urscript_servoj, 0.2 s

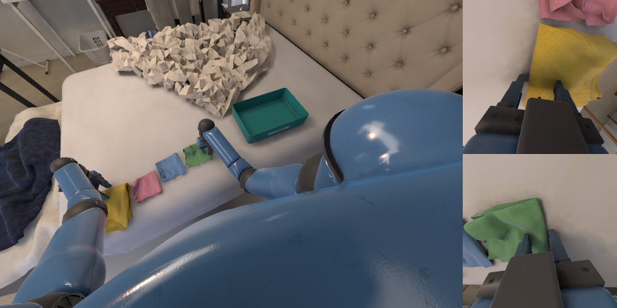R joints -11 18 82 5 -93 12, 557 -106 25, 9 10 -99, -2 -99 -10, 38. L joints 24 42 40 -4 -95 -121, 559 446 25, -23 -3 -97, -97 12 23, 62. Torso joints 585. Base. Camera 88 -29 809, 42 -22 -88, -45 -89 0
servoj([-0.1875, 0.3091, 1.4247, 0.0841, -1.6248, 0.2173]) # right
rq_move(153) # right
servoj([0.4187, 0.7388, 0.6972, -0.0715, -1.6623, -2.1037]) # left
rq_move(87) # left
set_torso([0.585])
set_base([0.000, 0.000, 0.0000])

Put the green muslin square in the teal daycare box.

servoj([-0.1874, 0.3093, 1.4147, 0.0841, -1.6154, 0.2163]) # right
servoj([0.4185, 0.7430, 0.6767, -0.0715, -1.6464, -2.1023]) # left
set_base([0.000, 0.000, 0.0001])
